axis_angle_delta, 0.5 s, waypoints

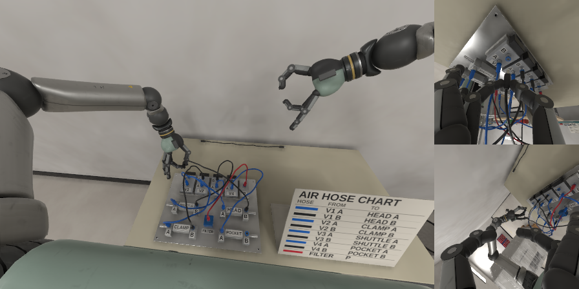R 558 -149 1314, 20 76 -62, -63 -39 -68, 30, tips 0 -25 129, 23 102 129, 0 23 131, -23 102 129. L 470 196 1007, -33 -33 -88, 71 -70 0, 6, tips 0 13 145, 23 -79 145, 0 -11 147, -23 -79 145. Base. Head 6 49. Camera 133 8 1555, 65 7 -76, 10 -99 0

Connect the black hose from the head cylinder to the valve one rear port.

right position: 0.0 0.0 0.0; rotation: 0.93 0.00 0.36 0.1; gripper: 3.1; thumb: 0.0 -0.1 0.1; index: 0.0 0.0 0.0; middle: 0.0 0.0 0.0; ring: 0.0 0.0 0.1
left position: -0.6 -0.6 -3.5; rotation: 0.12 -0.95 0.30 0.3; gripper: 0.0; thumb: 0.0 -1.7 -0.8; index: 0.0 0.0 0.0; middle: 0.0 2.5 -1.3; ring: 0.0 0.0 0.0
base: 0.0 0.0 0.0
head: 0.1 -0.1
